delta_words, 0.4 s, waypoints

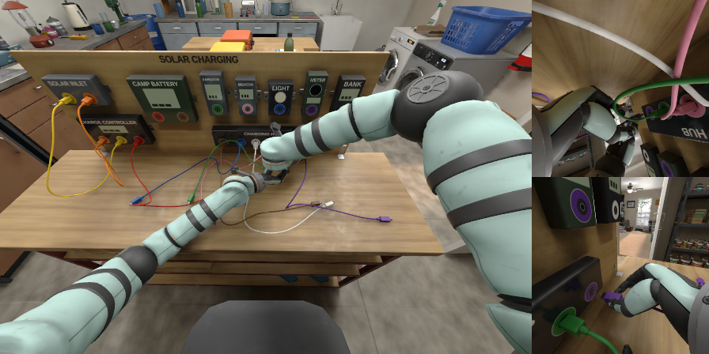R 128 413 469, 3 70 71, 100 -5 1, 3, tips 13 29 104, 13 51 105, 6 38 53. L 63 424 430, 56 -43 70, -62 -79 1, 13, tips 13 -21 104, 13 -57 105, 5 -36 62. Base. Head 0 42. Camera 505, 0 76 65, 100 0 0

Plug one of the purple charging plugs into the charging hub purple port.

R away 7 tipaway 4 cw 1 tipleft 1 close 3t502524489i505476488m500500501 L right 7 down 3 away 6 open 1t500500501i500501500m500500499 B500500500
